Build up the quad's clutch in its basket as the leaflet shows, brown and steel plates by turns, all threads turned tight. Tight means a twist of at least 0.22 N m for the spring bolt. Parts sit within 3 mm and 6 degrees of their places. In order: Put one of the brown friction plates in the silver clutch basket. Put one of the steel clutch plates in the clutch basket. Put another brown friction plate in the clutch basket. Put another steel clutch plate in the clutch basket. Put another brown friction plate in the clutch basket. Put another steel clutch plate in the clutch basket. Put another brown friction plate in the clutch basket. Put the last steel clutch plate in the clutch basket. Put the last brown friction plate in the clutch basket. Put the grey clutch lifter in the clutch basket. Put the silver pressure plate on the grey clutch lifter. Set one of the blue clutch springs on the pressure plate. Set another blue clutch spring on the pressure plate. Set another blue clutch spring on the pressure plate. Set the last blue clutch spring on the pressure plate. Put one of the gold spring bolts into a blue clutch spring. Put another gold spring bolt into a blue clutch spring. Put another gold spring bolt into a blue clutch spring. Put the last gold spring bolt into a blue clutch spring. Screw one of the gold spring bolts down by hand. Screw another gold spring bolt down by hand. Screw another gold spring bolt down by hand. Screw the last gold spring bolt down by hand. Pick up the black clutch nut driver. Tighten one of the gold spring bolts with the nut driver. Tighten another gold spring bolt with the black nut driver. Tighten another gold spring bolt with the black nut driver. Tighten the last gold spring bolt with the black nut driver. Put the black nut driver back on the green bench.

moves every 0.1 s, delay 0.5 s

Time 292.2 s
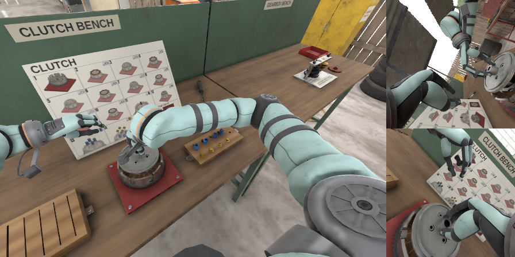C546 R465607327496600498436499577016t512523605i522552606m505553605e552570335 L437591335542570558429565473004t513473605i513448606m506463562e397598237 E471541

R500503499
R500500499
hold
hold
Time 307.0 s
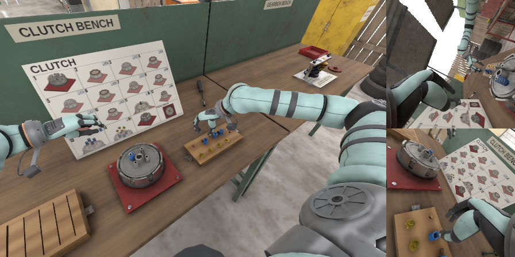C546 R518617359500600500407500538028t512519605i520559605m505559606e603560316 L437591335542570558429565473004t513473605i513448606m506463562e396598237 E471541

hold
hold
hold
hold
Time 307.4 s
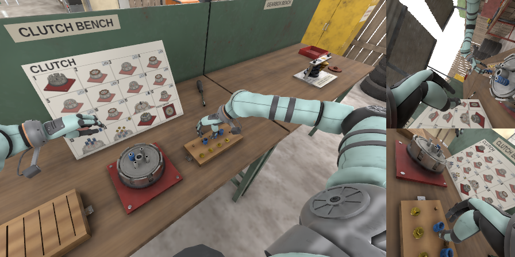C546 R520623360500600500405500532028t512519605i520559605m505559606e603563316 L437591335542570558429565473004t513473605i513448606m506463562e396598237 E471541

R499498499
R498498499
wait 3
R499503498
R499508498
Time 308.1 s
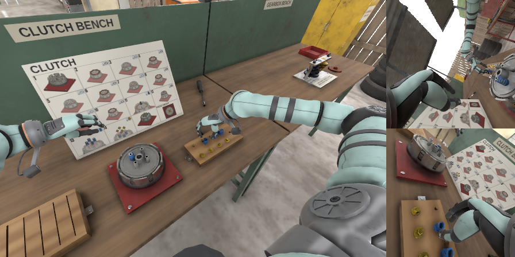C546 R520623360500600500405500532028t512519605i520559605m505559606e603563316 L437591335542570558429565473004t513473605i513448606m506463562e396598237 E471541

R499509498
R500508498500499500500
R500504499
R500500499
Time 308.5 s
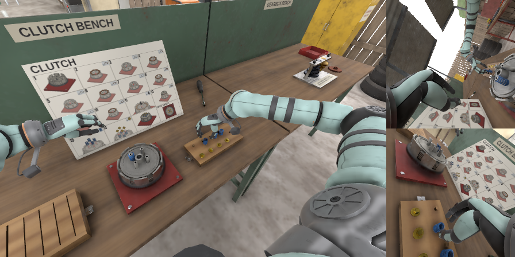C546 R520623360500600500405500532028t512519605i520559605m505559606e602563316 L437591335542570558429565473004t513473605i513448606m506463562e396598237 E471541

hold
Rt500505500i500497500m500497500
Rt500507500i500495500m500495500
Rt500507500m500495500
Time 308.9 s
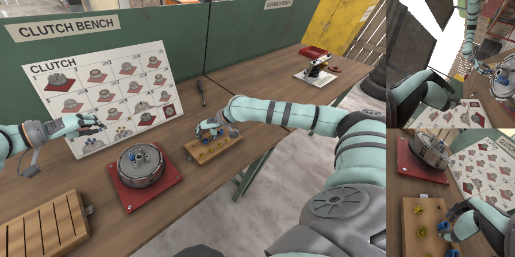C546 R520628360500600500405500531028t512519605i520559605m505559606e602566316 L437591335542570558429565473004t513473605i513448606m506463562e396598237 E471541

Rt500506500i500495500m500494500
Rt500505500i500495500m500494500
Rt500505500i500495500m501494500
Rt500500499i500495500m501499500
Rt501506498i499499499m500498498
Rt501511497i499498499m499497498
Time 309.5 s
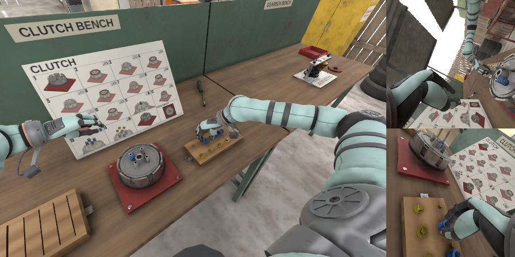C546 R520628360500600500405500531018t512524605i520555605m505555606e602566316 L437591335542570558429565473004t513473605i513448606m506463562e396598237 E471541

Rt502514496i499497498m499495497
R499497498i499495498
R499489498t501511496
R497479498
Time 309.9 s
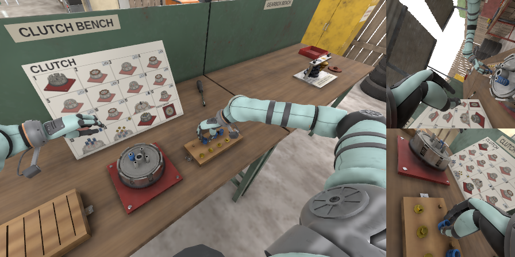C546 R520628360500600500405500531012t512526605i521551606m506551606e602566316 L437591335542570558429565473004t513473605i513448606m506463562e396598237 E471541

R493470494
R488463490
R482462486
R475464481
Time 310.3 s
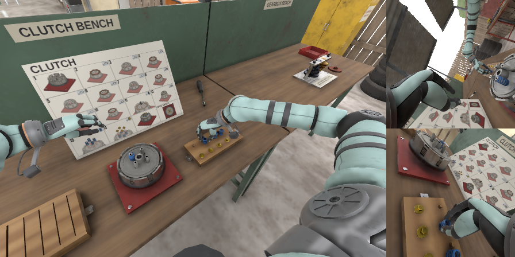C546 R520628360500600500405500531011t513528605i520552605m505551605e602566316 L437591335542570558429565473004t513473605i513448606m506463562e396598237 E471541

R469468477
R464473474500500500500
R461479472
R460484471
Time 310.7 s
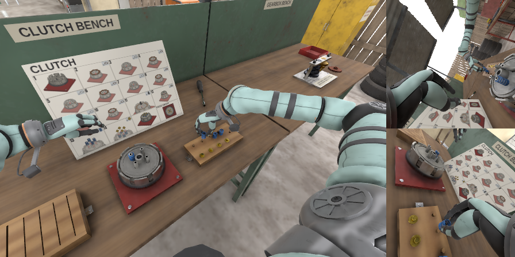C546 R517616358500600500405500531010t513528604i520552605m505551605e602560316 L437591335542570558429565473004t513473605i513448606m506463562e396598237 E471541

R460488470
R460491469
R459495469
R459498470
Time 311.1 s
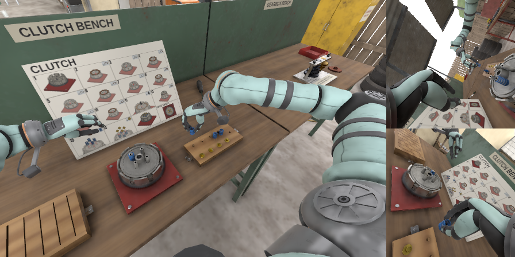C546 R504602349500600500405500532010t513528604i520552605m505551605e596557322 L437591335542570558429565473004t513473605i513448606m506463562e396598237 E471541

R461502471
R465506474t500510497
R473511479
R480513484
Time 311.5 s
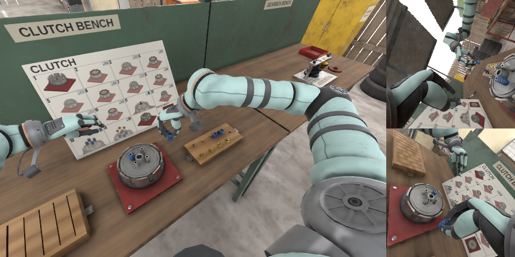C546 R486597336500600500405500532010t513528604i520552605m505551605e581560330 L437591335542570558429565473004t513473605i513448606m506463562e397598237 E471541

R490510491
R498504497
R501501499
hold
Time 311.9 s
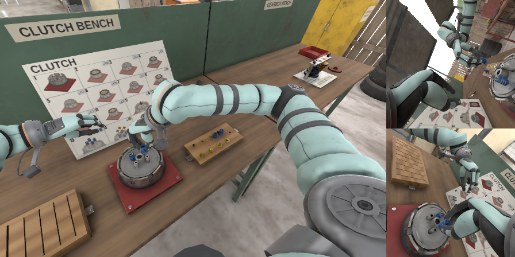C546 R469599324501600500405501532010t513528604i520552605m505551605e562563335 L437591335542570558429565473004t513473605i513448606m506463562e397598237 E471541

R501499499
hold
hold
hold
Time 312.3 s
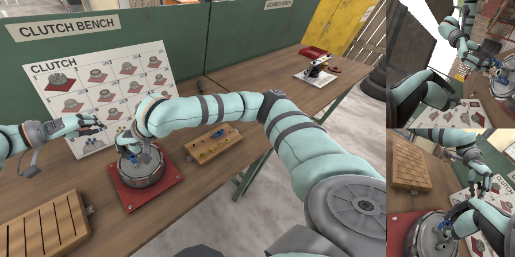C546 R463604320500600500405500531010t513528604i520552605m505551605e556567335 L437591335542570558429565473004t513473605i513448606m506463562e397598237 E471541

hold
R501499500
hold
R501499499
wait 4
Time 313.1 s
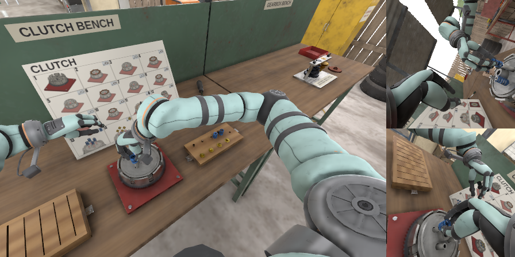C546 R463604320500600500405500531010t512528604i520552605m505551605e556567335 L437591335542570558429565473004t513473605i513448606m506463562e397598237 E471541

hold
R502498499499500502500
R503499499498500504500
R502499499499500503500
hold
R501500499
R500502499
R500503499
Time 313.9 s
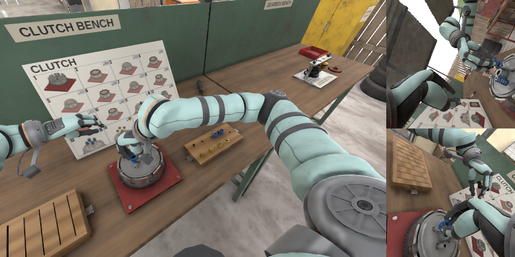C546 R463604320499600499405499531010t512528604i520552605m505551605e557568335 L437591335542570558429565473004t513473605i513448606m506463562e397598237 E471541

R501503499
hold
hold
hold
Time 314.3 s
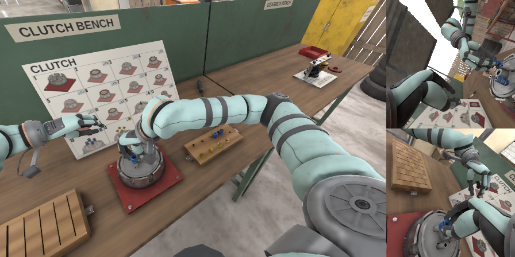C546 R464604320496600498405497531010t512528604i520552605m505551605e558569335 L437591335542570558429565473004t513473605i513448606m506463562e397598237 E471541

R500504499
R500510499
R501511499
R501509499
